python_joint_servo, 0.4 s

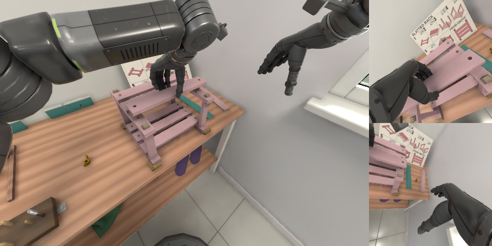R joints 128 68 -78 109 -92 95 -140, 466 -328 1088, 0 0 -100, 100 0 0, 96, tips 15 -12 123, 21 106 124, 4 106 125, -13 107 122, -28 104 102. L joints 123 0 -90 74 76 -103 98, 553 -49 1021, 0 0 -100, -88 -48 0, 44, tips 16 -17 124, 20 -76 125, 4 -76 125, -12 -76 122, -27 -73 109. Torso joints 179. Base. Camera 164 -18 1263, 69 -14 -71, -17 -99 3
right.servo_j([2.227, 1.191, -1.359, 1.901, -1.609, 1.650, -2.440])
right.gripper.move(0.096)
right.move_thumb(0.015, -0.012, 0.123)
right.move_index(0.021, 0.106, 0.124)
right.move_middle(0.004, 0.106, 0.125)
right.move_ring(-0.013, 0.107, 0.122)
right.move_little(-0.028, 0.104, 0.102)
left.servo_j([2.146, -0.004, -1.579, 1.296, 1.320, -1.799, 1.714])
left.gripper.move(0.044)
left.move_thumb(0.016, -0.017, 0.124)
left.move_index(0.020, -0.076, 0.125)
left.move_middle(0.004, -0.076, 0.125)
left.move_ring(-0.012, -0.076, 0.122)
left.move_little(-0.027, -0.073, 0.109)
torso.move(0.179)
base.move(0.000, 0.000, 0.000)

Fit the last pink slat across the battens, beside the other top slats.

left.servo_j([2.126, 0.006, -1.585, 1.326, 1.305, -1.785, 1.741])
left.gripper.move(0.030)
left.move_thumb(0.015, -0.041, 0.119)
left.move_index(0.021, -0.063, 0.123)
left.move_middle(0.004, -0.069, 0.124)
left.move_ring(-0.013, -0.073, 0.121)
left.move_little(-0.027, -0.072, 0.109)
